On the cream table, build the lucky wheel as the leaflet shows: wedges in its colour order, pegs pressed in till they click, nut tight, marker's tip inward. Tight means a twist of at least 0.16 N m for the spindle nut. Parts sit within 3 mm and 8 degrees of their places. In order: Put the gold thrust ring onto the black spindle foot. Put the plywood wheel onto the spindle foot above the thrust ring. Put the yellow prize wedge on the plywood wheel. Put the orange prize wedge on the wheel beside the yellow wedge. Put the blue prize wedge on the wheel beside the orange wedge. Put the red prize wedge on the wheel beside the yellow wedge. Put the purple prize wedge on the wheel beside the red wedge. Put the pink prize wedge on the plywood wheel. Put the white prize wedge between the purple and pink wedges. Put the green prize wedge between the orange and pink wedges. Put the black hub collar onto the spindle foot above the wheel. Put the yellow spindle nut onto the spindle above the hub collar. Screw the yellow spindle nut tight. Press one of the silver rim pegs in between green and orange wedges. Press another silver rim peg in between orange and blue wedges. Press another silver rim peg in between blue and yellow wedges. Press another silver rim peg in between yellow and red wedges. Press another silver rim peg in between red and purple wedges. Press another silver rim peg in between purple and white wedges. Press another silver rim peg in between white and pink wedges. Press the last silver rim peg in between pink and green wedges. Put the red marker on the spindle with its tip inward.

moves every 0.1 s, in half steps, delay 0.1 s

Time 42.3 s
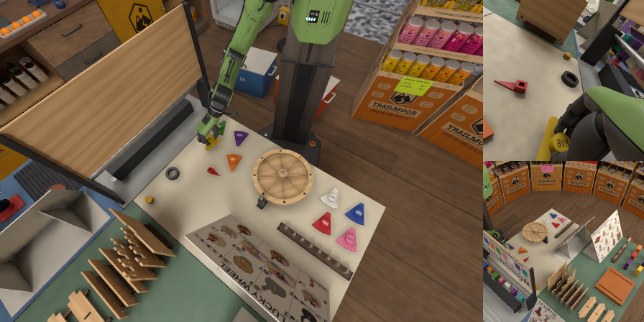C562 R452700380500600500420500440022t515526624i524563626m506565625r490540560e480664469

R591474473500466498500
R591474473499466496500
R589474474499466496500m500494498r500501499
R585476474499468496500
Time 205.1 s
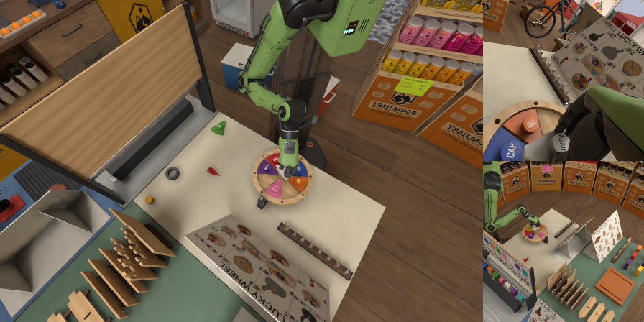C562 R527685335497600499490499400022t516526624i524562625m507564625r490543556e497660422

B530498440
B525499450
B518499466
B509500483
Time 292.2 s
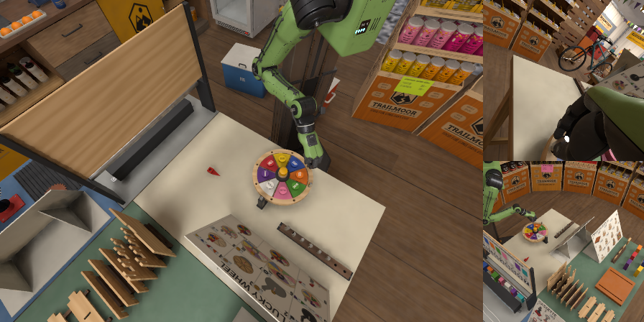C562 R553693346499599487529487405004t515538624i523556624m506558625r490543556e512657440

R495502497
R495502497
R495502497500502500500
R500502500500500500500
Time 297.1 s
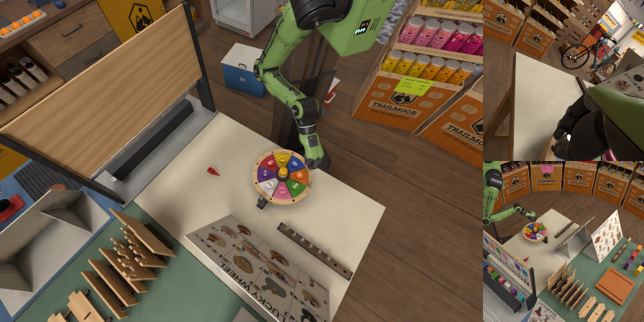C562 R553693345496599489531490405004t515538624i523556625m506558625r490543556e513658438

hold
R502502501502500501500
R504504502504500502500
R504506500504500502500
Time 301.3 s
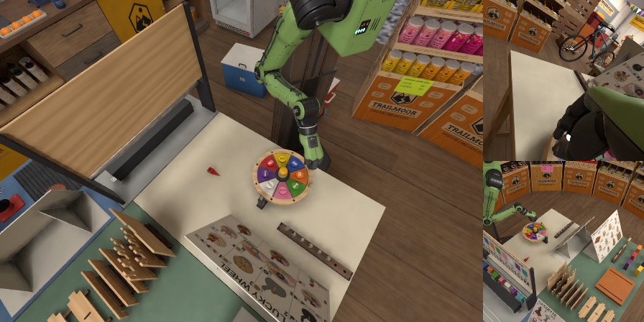C562 R553693346499600494524495403003t515538624i524556624m506558625r490543556e514659436

hold
R499498502
R499498502500502500500
hold
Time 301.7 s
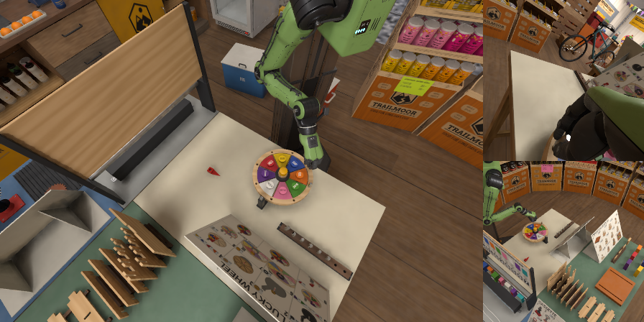C562 R553693346499600494524495403004t515538624i524556624m506558625r490543556e514659436

hold
R503502499503498504500
R504504500503496504500
R504506500501496503500
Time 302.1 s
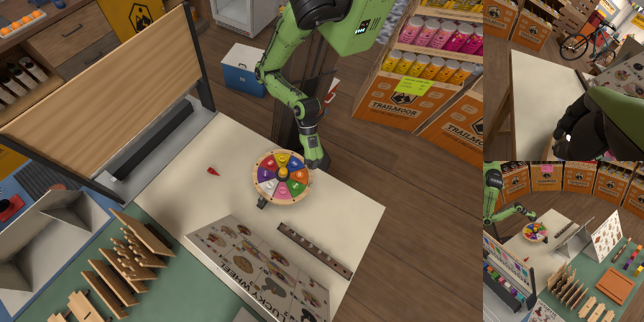C562 R553693346498600496524496403004t515538624i524556624m506558625r490543556e514660436

R502508501
R498506499
R495502497500502500500
R493500497
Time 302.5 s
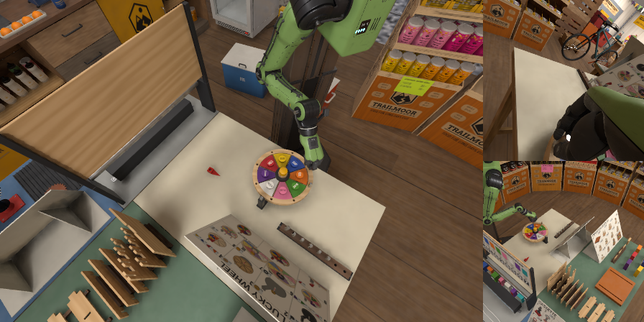C562 R553695346497600496525497403004t515538624i524556624m506558625r490543556e515660436

R495502497500502500500t500509497
R502502501500500500500
R505502503500498500500
R505502503
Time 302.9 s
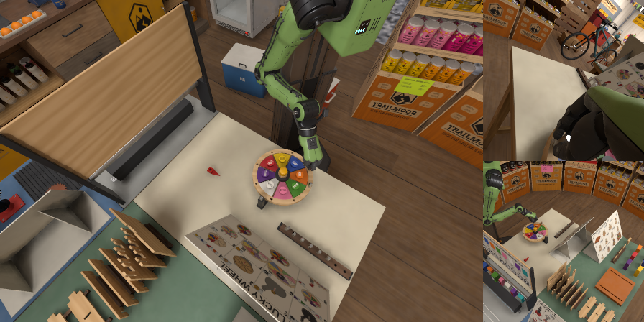C562 R552695346497600496525497403004t515538624i524556624m506558625r490543556e514660436

Rt500511496m499492496
R502502501t500510496
Rt500510497
R500502500
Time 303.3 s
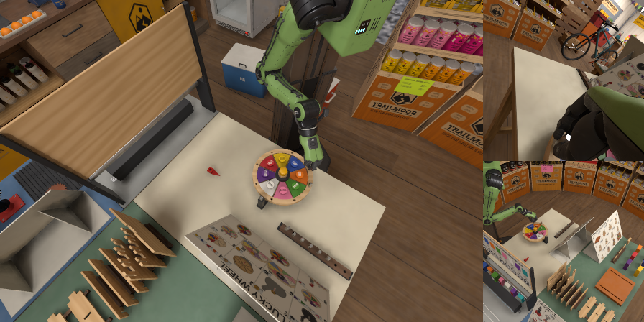C562 R553695346497600496525497403003t515538624i524556624m506558624r490543556e515660436

hold
hold
R500504500
R500510500
R500514500t500511496
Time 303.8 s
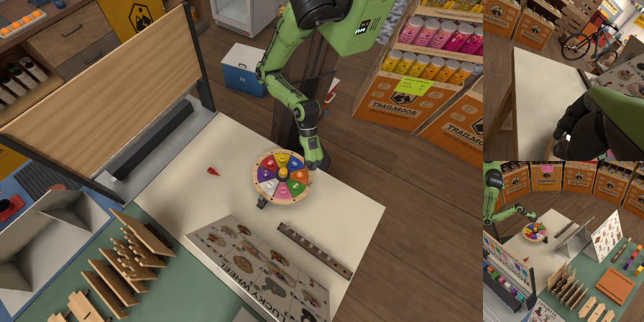C562 R553695346497600496525497403003t515538624i524556624m506558624r490543556e515660436

R500520500502498501500t500512495i499496498m500492496
R499524502t500514494m500491496
R500522500t500515494i499496498
R499520502i499496499
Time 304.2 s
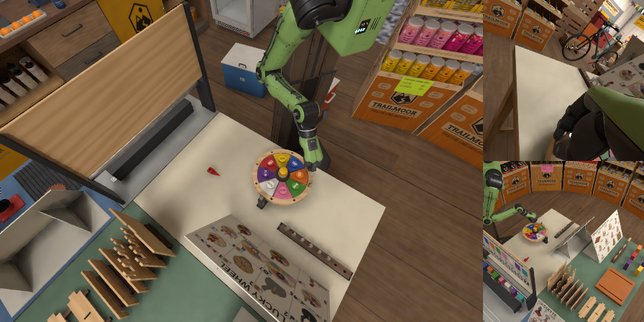C562 R553697345497600495526496404002t515538624i523555624m506557623r490543556e516660436

R499518502t502517494i499495499m500493499
R499508502
R499498502
R501498503t502515495m500491496
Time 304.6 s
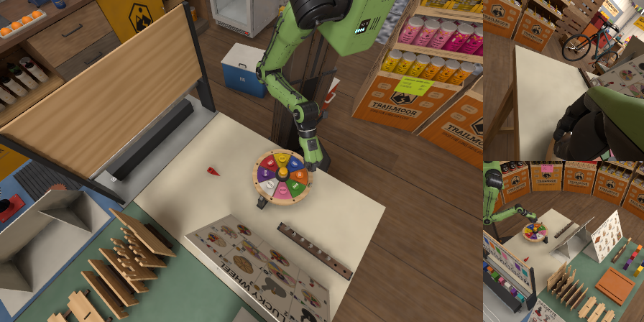C562 R553697346497600495526496404002t515539623i524555624m506558625r490543556e516660436

hold
hold
hold
R500496500t499509496i499496498m500493497
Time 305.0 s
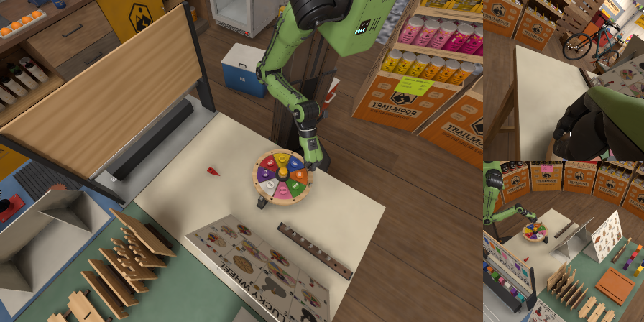C562 R553697346497600496526497404002t516540624i524556625m506558625r490543556e516660437

R500492500
R501492498
Rt499510497
hold
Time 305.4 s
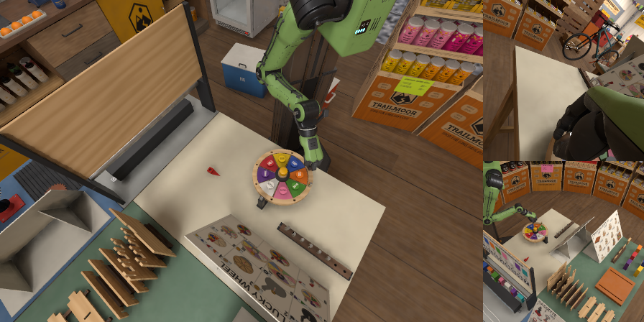C562 R553696346497600496526497403003t516539623i524556624m506558625r490543556e516660436

R500500500
R499500502
R497498505t499508497i499498499m500495497
R493498510500500500500t498506498m500495498
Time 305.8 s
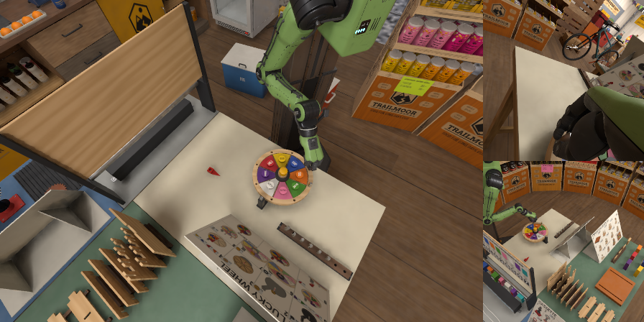C562 R553696346497600496526497403003t516539624i524556624m506558625r490543556e516660436

R492500512i499498500
R492502512t498505498
R495504506
R499506502t498505498i499498499
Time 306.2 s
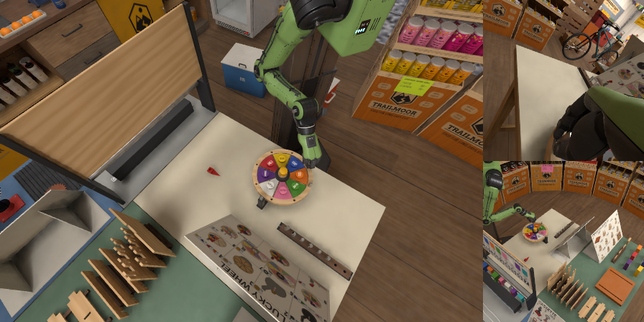C562 R551696348497600496526497403003t515539624i524556625m506558625r490543556e513658438

Rm501496498
Ri500499499r500500501
hold
Rt499505499
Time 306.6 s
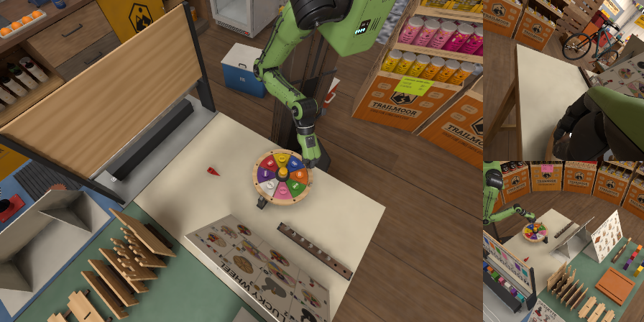C562 R551696349497600496526497403004t515538624i523556624m506558625r490543556e513658439

Rt500504499i499500500m500497499
Rt500501500i499500500m500499500
Rt500499500i500501500m500501500
Rt500498500i500502500m500502500
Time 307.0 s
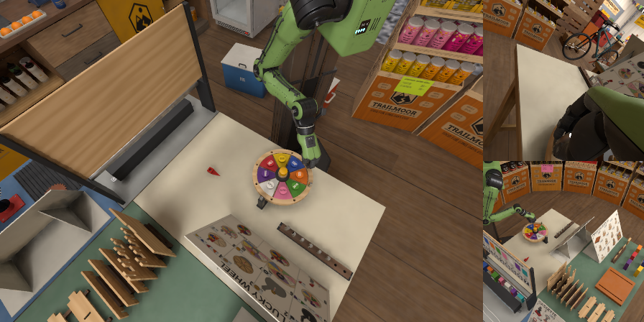C562 R551696349497600496526497403005t515537624i523556624m507559625r490543557e513658439

hold
Ri500501500
hold
hold
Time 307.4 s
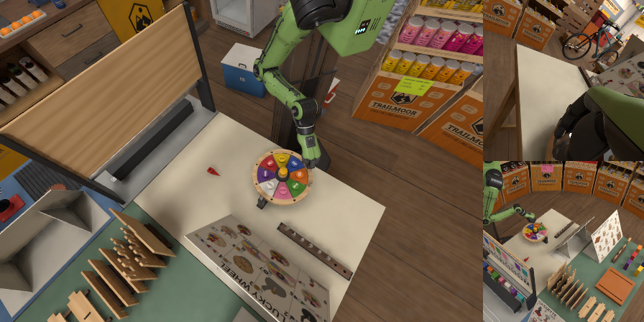C562 R551696349497600496526497403009t515535624i523558624m507561625r490543557e513658439

hold
R500496500
R502492501
R502486501492492503500
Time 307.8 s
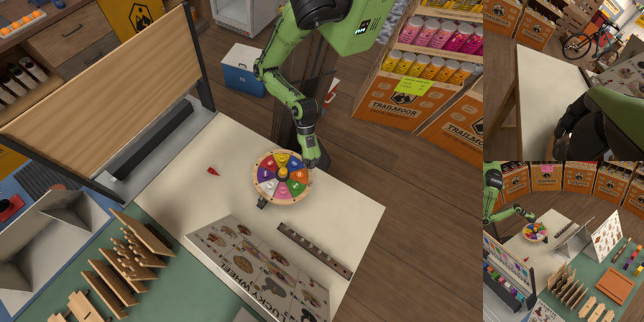C562 R551696349497600496526497403009t515535624i523558624m507561625r490543557e513658439

R502482501486484506500
R501486503488486506500
hold
hold
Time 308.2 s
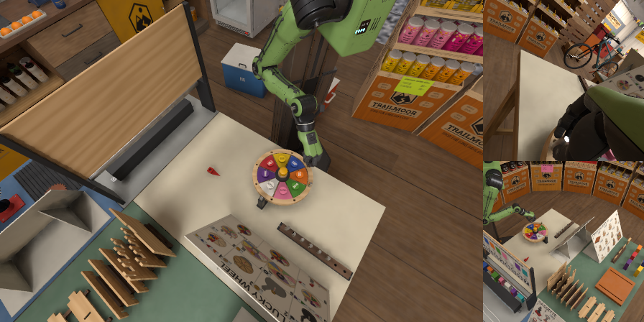C562 R551693349494599489534492406009t515535624i523558624m507561625r490543557e512657441

hold
Rt500504500i500498501m500496500r500497509
hold
Rt500501500i500497500m500498500
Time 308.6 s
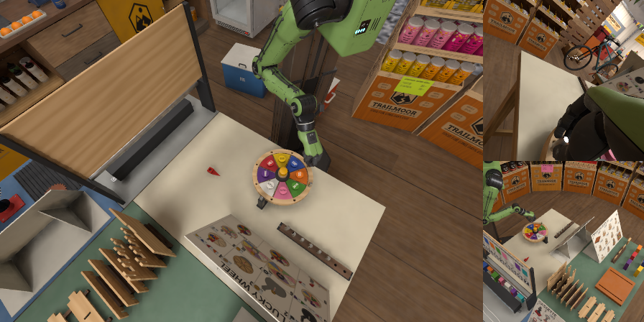C562 R551693348494599489534491406008t515536624i524558625m507560625r490542559e512657441

Rt500499500i500495500m500501500
Rt500502500i500499500m499499500
Rt501508498i500499499m499497499
Rt501511497i499499499m500495498r500500497
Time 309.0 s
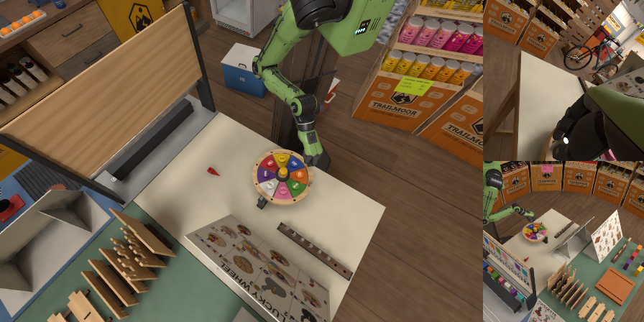C562 R552693349494599489534491406007t515535625i524555626m507559626r490540566e512657441

Rt501509497i499498499
Ri499496499m500495498r500500497
Rr500500497
R500498500
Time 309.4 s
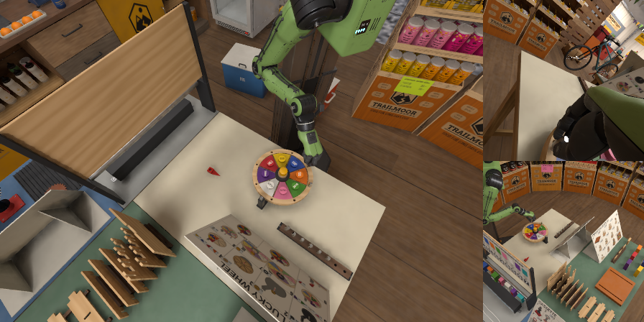C562 R551693349494599489534491406004t515538624i524556625m507559626r490540563e512657441

R500496500r500500497
R501494494500502500500r500501497
R504494482
R505498480500502500500t500509497r500501498
